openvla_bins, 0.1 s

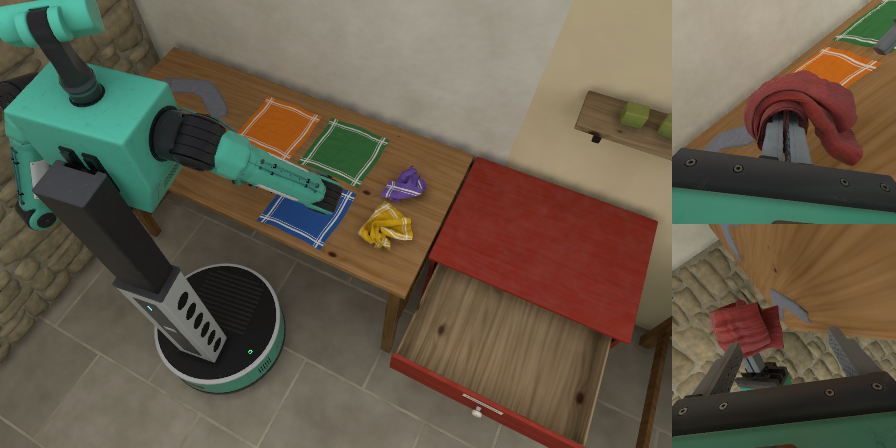R -419 -228 1839, -69 -28 66, 5 90 44, 95. L -540 -324 1851, 65 -50 56, 47 86 22, 4. Base. Camera 2385, -4 -52 -85

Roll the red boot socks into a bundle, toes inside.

124 121 129 129 128 126 220 128 128 128 128 128 128 0 128 128 128
